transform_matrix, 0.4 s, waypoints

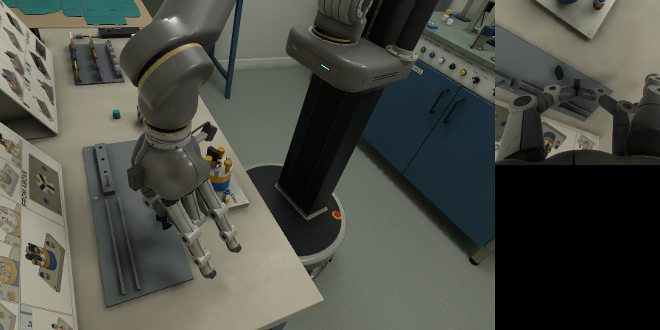R 698 281 905, 0 0 -100, -31 95 0, 3, tips 0 -16 158, 30 119 162, 0 11 159, -30 118 162. Base. Camera 841 602 1357, -51 -55 -66, -81 56 16
matrix: -0.951 -0.309 0.004 0.698 -0.309 0.951 0.000 0.281 -0.004 -0.001 -1.000 0.905; gripper: 0.003; thumb: 0.000 -0.016 0.158; index: 0.030 0.119 0.162; middle: 0.000 0.011 0.159; ring: -0.030 0.118 0.162
base: 0.000 0.000 0.000

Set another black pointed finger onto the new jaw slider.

matrix: -0.996 -0.084 -0.005 0.625 -0.084 0.996 0.004 0.246 0.004 0.004 -1.000 0.965; gripper: 0.000; thumb: 0.000 -0.011 0.155; index: 0.030 0.107 0.170; middle: 0.000 0.003 0.156; ring: -0.030 0.109 0.169
